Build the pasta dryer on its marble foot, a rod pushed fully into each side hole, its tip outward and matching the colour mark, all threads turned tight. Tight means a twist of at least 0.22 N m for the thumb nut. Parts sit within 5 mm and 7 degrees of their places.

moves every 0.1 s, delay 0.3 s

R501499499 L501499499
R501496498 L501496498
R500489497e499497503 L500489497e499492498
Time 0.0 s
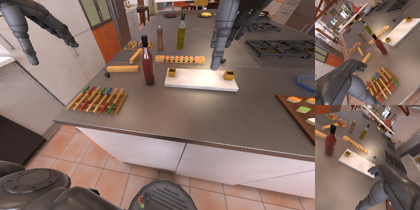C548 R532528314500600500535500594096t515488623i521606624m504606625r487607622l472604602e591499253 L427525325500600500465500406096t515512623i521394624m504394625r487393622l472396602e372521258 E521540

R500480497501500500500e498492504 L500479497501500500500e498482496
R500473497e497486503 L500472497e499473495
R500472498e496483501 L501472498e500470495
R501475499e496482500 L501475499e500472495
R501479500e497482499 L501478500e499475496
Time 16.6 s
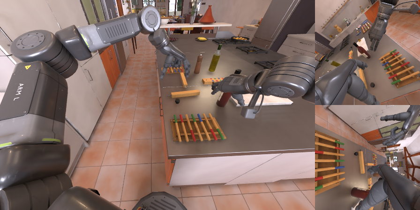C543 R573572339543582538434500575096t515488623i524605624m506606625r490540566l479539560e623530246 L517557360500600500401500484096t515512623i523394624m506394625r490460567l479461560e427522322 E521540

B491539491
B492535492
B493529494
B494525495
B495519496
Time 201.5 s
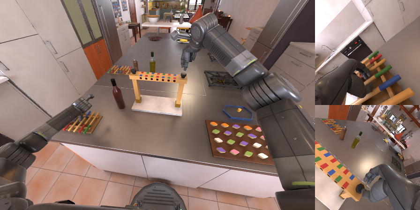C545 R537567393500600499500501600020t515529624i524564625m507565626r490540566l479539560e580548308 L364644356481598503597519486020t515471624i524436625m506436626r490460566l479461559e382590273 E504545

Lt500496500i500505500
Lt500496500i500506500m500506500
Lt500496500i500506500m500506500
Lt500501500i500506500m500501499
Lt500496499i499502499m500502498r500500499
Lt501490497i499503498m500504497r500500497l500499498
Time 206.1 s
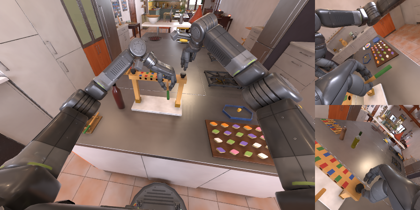C545 R537568392500600499500501600020t515529624i524564625m507565626r490540566l479539560e579548308 L512579360519598498402519508007t515466624i524444626m507444625r490457556l478458550e432568316 E504545

hold
hold
hold
hold
hold
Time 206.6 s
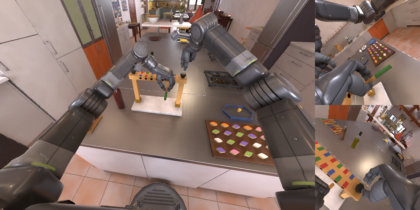C545 R537568392500600499500501600020t515529624i524564625m507565626r490540566l479539560e580548308 L512586365519598497403520517007t515466624i524444626m507444625r490457556l478458550e437568316 E504545

L498499498t502487496
hold
hold
L499499499
hold
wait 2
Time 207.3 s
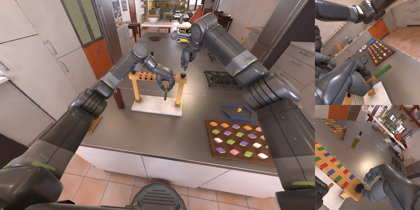C545 R537568392500600499500501600020t515529624i524564625m507565626r490540566l479539560e580548308 L511586365519598497403519517007t516466624i524444626m507444625r490457556l478458550e436569316 E504545

L501499500502500500500
L502499501503500500500
L502499502
L501499504
L501499505
L501499505
L501499504
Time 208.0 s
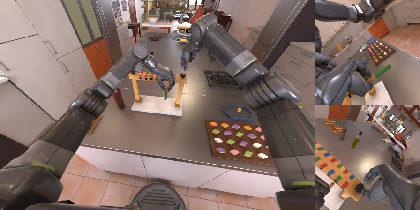C545 R537568392500600499500501600020t515529624i524564625m507565626r490540566l479539560e580548308 L512586366519598499403519517007t516466624i524444626m507444625r490457556l478458550e436568316 E504545

L500499504
L500499505m499505498
L500498505
L500498505
L500499504
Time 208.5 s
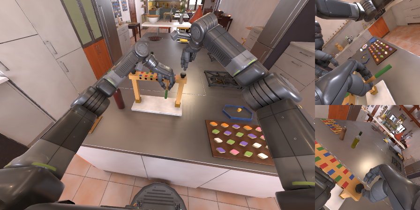C545 R537568392500600499500501600020t515529624i524564625m507565626r490540566l479539560e580548308 L512586370519598499403519517007t516466624i524444626m507444625r490457556l478458550e439566317 E504545

L501499504
L501499504
L500499504
L500499502
hold
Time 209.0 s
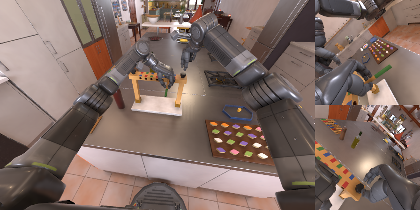C545 R537568392500600499500501600020t515529624i524564625m507565626r490540566l479539560e580548308 L513586373519598499403519517007t516466624i524443626m506444626r490457556l478458550e443564317 E504545

L499499498
hold
L499499498
hold
hold
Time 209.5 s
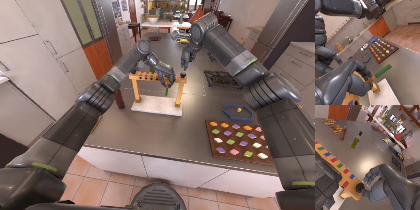C545 R537568392500600500500500600020t515529624i524564625m507565626r490540566l479539560e580548308 L513586374519598499403519517007t516466624i524443626m506444626r490457556l478458550e445563317 E504545

hold
hold
hold
L499499498
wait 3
Lt500493498i499504499m500503499
Lt500499500i500501500m500501500
Lt500501500i500499500m500499500
Lt500501500i500498500m500498500
Lt500502500i500498500m500498500
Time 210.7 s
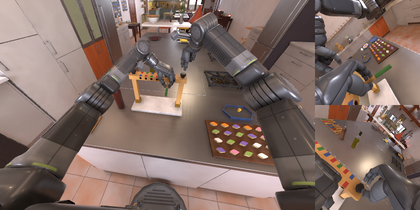C545 R537568392500600499500501600020t515529624i524564625m507565626r490540566l479539560e580548308 L513586374519598499403519517007t516466624i524443626m506443626r490457556l478458550e444563317 E504545

Lt500502500i500497500m500497500
Lt500504500i500494500m500494500r500501502l500501501
Lt500502500r500502506l501502505
Li500497500r500501505l500502504
Lm500499499r500501503l501501506
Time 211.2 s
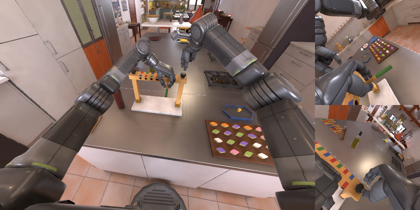C545 R537568392500600499500501600020t515529624i524564625m507565626r490540566l479539560e580548308 L513586374519598499403519517013t515469624i524440626m506441626r490457556l478458550e444563317 E504545

Lr500500502l500501504
Lr500500502l501501504
Lr500500502l500500502
Lr500500502
L500496498r500500502
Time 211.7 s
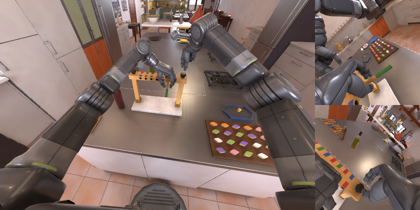C545 R537568392500600499500501600020t515529624i524564625m507565626r490540566l479539560e580548308 L513586374519598499403519517020t515471624i524436626m506436625r490459562l479461557e444563317 E504545

L500491498r500500502
L498484498500499501500
L493478497499496502500r500501501
L483481496498490504500
L469494495496481507500e464503499
L456509493493473511500e451510494
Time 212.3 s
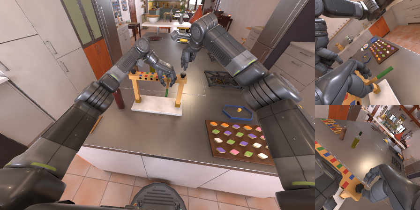C545 R537568392500600499500501600020t515529624i524564625m507565626r490540566l479539560e580548308 L513583374519598499403519517020t515471624i524436626m506436625r490459565l478461559e444561317 E504545

L448517492492467512500e446511490
L445520492492465513500
L445522493492464514500
L445522493491464514500
L446521493491465514500
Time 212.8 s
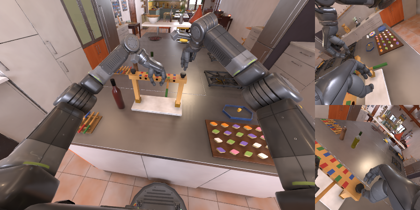C545 R537567392500600499500501600020t515529624i524564625m507565626r490540566l479539560e580548308 L496582371505600495402504480020t515471624i524436626m506436625r490460566l478461559e425563315 E504545

L445522494491464514500
L446522494492464514500
L444523494492464514500
L444522493492465514500e482496490
L444522493493464513500
